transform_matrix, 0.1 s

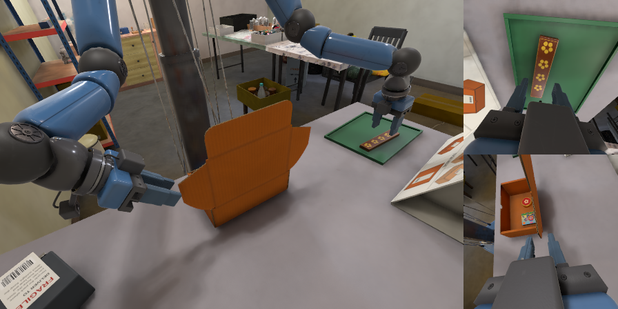R 568 -274 191, -2 67 -74, 100 1 -1, 30. L 571 455 65, 0 17 -98, -100 1 0, 51. Base. Camera 892 -288 495, -71 34 -61, 49 87 -9
right matrix: -0.002 1.000 -0.020 0.568 0.742 0.015 0.671 -0.274 0.671 -0.013 -0.741 0.191; gripper: 0.030
left matrix: -0.014 -1.000 -0.001 0.571 -0.984 0.014 0.175 0.455 -0.175 0.003 -0.985 0.065; gripper: 0.051
base: 0.000 0.000 0.000

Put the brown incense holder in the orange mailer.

right matrix: -0.002 1.000 -0.020 0.568 0.742 0.015 0.670 -0.274 0.671 -0.014 -0.742 0.191
left matrix: -0.014 -1.000 -0.001 0.572 -0.985 0.013 0.175 0.456 -0.175 0.003 -0.985 0.057
